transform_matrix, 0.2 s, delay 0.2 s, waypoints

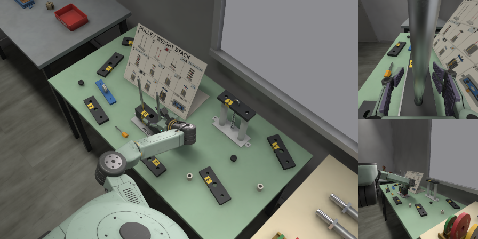R 626 557 108, 0 91 -42, 100 1 1, 68. Base. Camera 85 -211 1418, 38 42 -82, 73 -69 -1
matrix: -0.014 1.000 0.000 0.626 0.423 0.005 0.906 0.557 0.906 0.013 -0.423 0.108; gripper: 0.068
base: 0.000 0.000 0.000

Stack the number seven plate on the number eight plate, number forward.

matrix: -0.008 1.000 0.006 0.622 0.421 -0.002 0.907 0.502 0.907 0.010 -0.421 0.145; gripper: 0.075
